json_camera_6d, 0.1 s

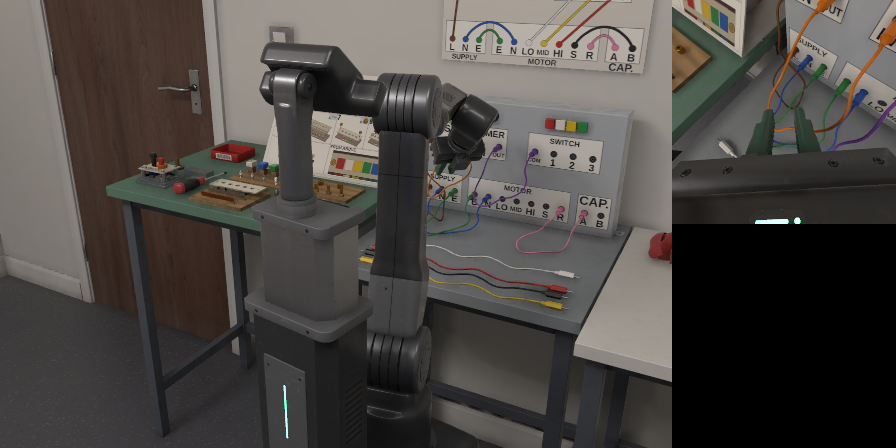R 260 -130 1634, -14 40 91, 98 -10 19, 21. Base. Camera 671, -2 -92 -38
{"arm": {"position": [0.260, -0.130, 1.634], "rotation": [-0.169, -0.913, 0.372, 0.976, -0.102, 0.193], "gripper": 0.021}, "base": [0.000, 0.000, 0.000]}

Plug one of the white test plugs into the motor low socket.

{"arm": {"position": [0.231, -0.099, 1.632], "rotation": [-0.281, -0.897, 0.341, 0.926, -0.161, 0.340], "gripper": 0.021}, "base": [0.000, 0.000, 0.000]}
